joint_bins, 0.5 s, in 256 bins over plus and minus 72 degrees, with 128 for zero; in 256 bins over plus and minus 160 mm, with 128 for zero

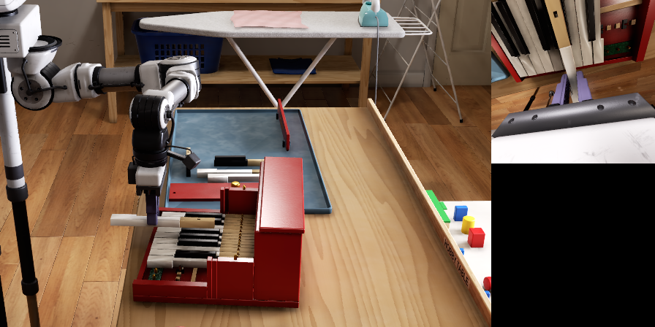R joints 7 97 83 95 82 96 80, 542 -435 104, 0 1 -100, -6 -100 -1, 15. Torso joints 601. Base. Camera 654 -1842 843, 5 91 -40, 100 -5 1

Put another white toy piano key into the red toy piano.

152 125 135 81 134 125 154 21 128 128 128 128
